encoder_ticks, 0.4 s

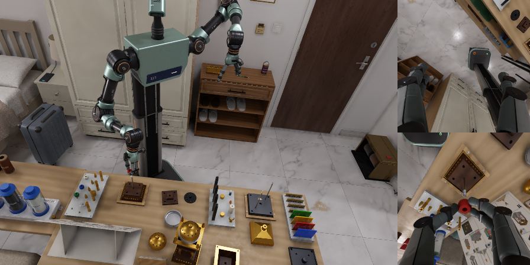R joints -8 23 115 12 -106 2, 372 -364 222, 1 -19 -98, 100 9 -1, 18, tips 0 -18 145, 12 16 146, -12 18 147. L joints 14 125 138 -55 76 -51, 314 326 581, 0 0 -100, 0 -100 0, 126, tips 0 75 145, 12 -74 147, -12 -74 147. Torso joints 942. Base. Camera 1280 -697 1377, -56 49 -67, 59 80 9
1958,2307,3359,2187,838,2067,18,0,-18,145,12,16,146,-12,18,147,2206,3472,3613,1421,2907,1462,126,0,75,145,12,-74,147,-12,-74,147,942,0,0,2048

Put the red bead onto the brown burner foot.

1956,2274,3340,2151,856,2049,3,0,-9,142,12,10,145,-12,10,144,2205,3475,3613,1423,2905,1462,126,0,75,145,12,-74,147,-12,-74,147,942,0,0,2048
